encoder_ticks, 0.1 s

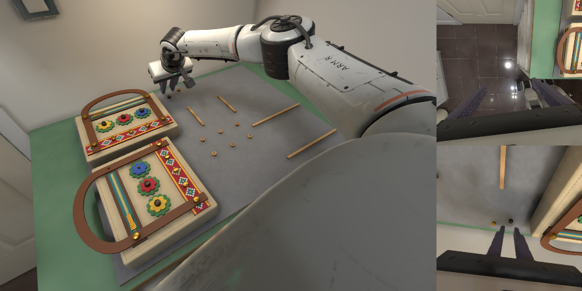R joints 88 31 -106 46 -98 45 32, 761 -358 50, 57 -9 -82, 15 99 0, 26. L joints 145 60 -126 113 118 -93 45, 380 300 247, 0 0 -100, 0 -100 0, 128. Torso joints 370. Base. Head -41 48. Camera 129 -52 487, 50 -44 -75, -66 -75 0
3047,2403,840,2571,937,2557,2412,26,3696,2725,619,3328,3394,984,2565,128,370,0,0,2048,1576,2597

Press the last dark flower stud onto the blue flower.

3046,2402,840,2571,935,2556,2415,26,3696,2726,619,3328,3394,984,2565,128,370,0,0,2048,1577,2596
